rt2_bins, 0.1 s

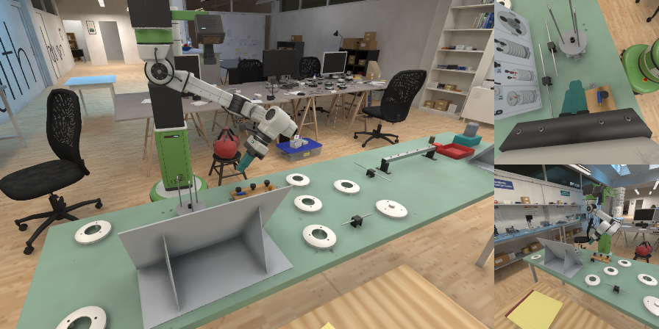R 694 253 172, 4 -62 -79, -100 -7 0, 0. Base. Camera 1509 46 616, -86 24 -45, 27 96 0

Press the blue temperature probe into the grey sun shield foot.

0 123 132 123 141 128 125 163 128 128 128
